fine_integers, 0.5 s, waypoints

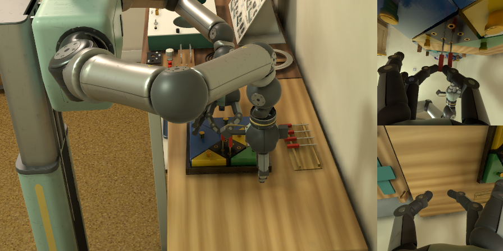R 471 -254 154, 1 9 -100, 3 100 9, 30, tips 0 -25 145, 23 102 130, 0 23 146, -23 103 129. L 397 -11 117, -12 -87 -48, 99 -10 -5, 5, tips 0 12 145, 23 -78 145, 0 -10 146, -23 -77 145. Camera 306 -1386 1036, 0 84 -55, 100 -3 -4
47150,-25390,15399,424,31329,1477,2985,0,-2489,14462,2303,10219,12953,0,2266,14639,-2303,10257,12898,39676,-1070,11667,16551,15397,-10308,465,0,1234,14460,2303,-7791,14529,0,-1001,14640,-2303,-7745,14478

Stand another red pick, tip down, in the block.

47160,-25392,15392,425,31333,1469,3009,0,-2452,14454,2303,10157,12947,0,2365,14636,-2303,10266,12889,39969,-1087,10665,16525,15455,-10382,0,0,206,14031,2303,-7753,14546,0,522,13893,-2303,-7753,14471
